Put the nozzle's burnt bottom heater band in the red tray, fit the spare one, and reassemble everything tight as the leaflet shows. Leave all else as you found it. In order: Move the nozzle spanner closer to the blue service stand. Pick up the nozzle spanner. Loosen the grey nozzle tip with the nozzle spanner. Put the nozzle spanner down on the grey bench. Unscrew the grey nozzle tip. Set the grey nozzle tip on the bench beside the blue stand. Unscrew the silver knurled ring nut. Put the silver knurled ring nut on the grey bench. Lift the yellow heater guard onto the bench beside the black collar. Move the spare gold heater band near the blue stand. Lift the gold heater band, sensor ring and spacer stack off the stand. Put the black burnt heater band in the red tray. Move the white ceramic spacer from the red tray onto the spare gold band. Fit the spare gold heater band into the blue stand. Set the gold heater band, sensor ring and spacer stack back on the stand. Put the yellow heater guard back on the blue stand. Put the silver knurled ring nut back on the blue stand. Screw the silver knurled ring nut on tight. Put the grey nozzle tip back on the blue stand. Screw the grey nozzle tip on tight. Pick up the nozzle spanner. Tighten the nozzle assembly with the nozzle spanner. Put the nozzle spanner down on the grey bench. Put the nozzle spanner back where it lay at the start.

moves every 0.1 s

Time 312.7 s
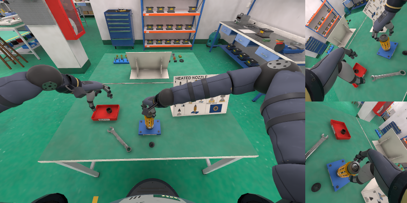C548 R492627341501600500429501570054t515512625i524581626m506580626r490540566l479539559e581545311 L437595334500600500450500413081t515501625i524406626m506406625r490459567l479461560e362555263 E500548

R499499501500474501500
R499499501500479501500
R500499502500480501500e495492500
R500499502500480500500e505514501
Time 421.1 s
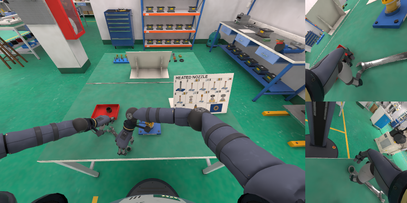C548 R461662304500600499447499415048t515516624i524578626m506578625r490540566l479539560e543593307 L423666338502600503455504411033t515486610i515420610m507456574r490459566l479461559e366576264 E500548

R500511500e498511494 L500515500
R500509499e498510494 L500511500
R500508500e498509494 L501510499
R500508499e498509494 L500509500
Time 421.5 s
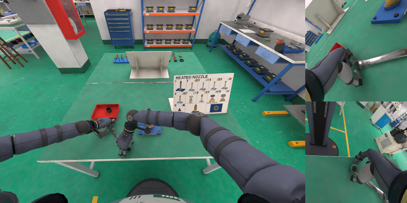C548 R461667304500600499447500415048t515516624i524578626m506578625r490540566l479539560e542597304 L423671338501600503455504411033t515486610i515420610m507456574r490459566l479461559e368579265 E500548

R500505500 L500506500
hold
hold
Rt500505500i500495500m500496500 Lt501496498i501504497
Rt500506500i500494500m500495500 Lt501495498
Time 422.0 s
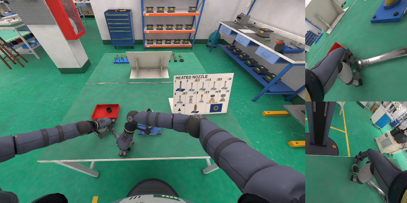C548 R461668304500600500447500415046t515517624i524577626m506577625r490540566l479539560e542598304 L423672338501600503455503411032t515485608i515421610m507456574r490459566l479461559e368579266 E500548

Ri500494500m500495500 Li501504498
Rt500504500i500494500m500495500 Lt502495500i501505500
Rt500504500i500494500m500495500 Lt501495500
Rt500504500i500494500m500495500 Lt501500500i500501500
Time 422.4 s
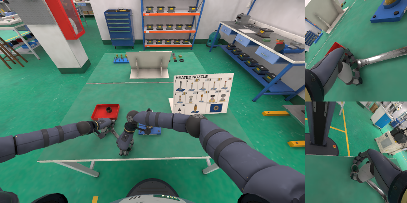C548 R461668304500600500447500415032t515523624i524569626m506570625r490540566l479539560e542598304 L423672338501600503455504411025t516481606i517426608m507456574r490459566l479461559e368579266 E500548

R500501500t500504500i500494500m500495500 Lt500495499i500505498m500500499r500500499l500500499
Rt500504500i500494500m500495500 Lt501490498i501510496m500500497r500500497l500500497
Rt500505500i500493500m500495500 Lt501485497i502513495l501500497
Rt500500499i500498499m500495500 Lm500500497r500500497
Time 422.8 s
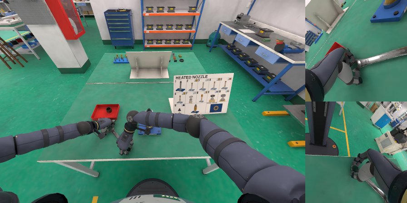C548 R461668304500600499447500415024t515526625i524563626m506565626r490540566l479539560e542598304 L423672338501600503455504411024t516480606i517427607m507456571r490460563l479461557e368580266 E500548

Rt500506499i499496499m500498499 Li502513495m500500497r500500497l501499498
Rt501517496i498492497m500494497r500500498l500500498 Lm500500497l500499498
Rt503526492i498488496m500490495r500500497 Lt501485496m500500497r500500497l500500498
Rt503526491i498487495m499489495r500500497l501500497 Lm500500497l500500498
